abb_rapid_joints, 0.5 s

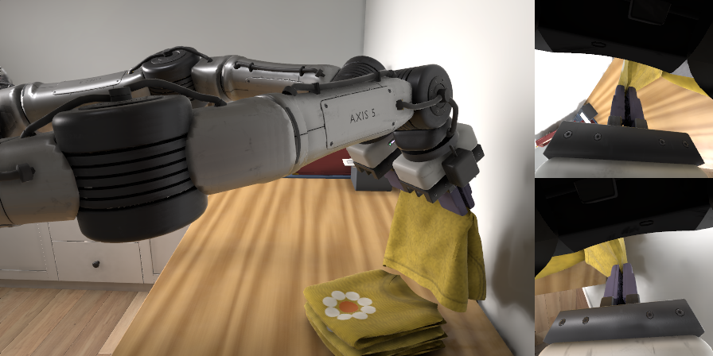R joints 97 9 -93 42 85 -61 -71, 794 -81 220, 53 16 -83, 79 24 56, 4. L joints 102 -3 -107 41 81 -71 -26, 762 20 220, 53 16 -83, -79 -25 -55, 4. Torso joints 341. Base. Camera 480 -581 427, 10 95 -31, 99 -11 -1
T_ROB_R: MoveAbsJ [96.5,8.8,-92.8,41.9,85.4,-61.1,-71.5], vmax, fine, tool0;
T_ROB_R: g_MoveTo 3.7;
T_ROB_L: MoveAbsJ [101.8,-2.9,-107.5,40.7,81.4,-70.9,-25.7], vmax, fine, tool0;
T_ROB_L: g_MoveTo 4.1;
Set_torso [341.4];
Set_base [0.0,0.0,0.0];

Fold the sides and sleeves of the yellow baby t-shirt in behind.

T_ROB_R: MoveAbsJ [96.4,8.8,-92.8,42.1,85.2,-60.9,-71.3], vmax, fine, tool0;
T_ROB_R: g_MoveTo 0.0;
T_ROB_L: MoveAbsJ [101.8,-2.4,-107.7,41.7,80.9,-70.4,-24.8], vmax, fine, tool0;
T_ROB_L: g_MoveTo 0.0;
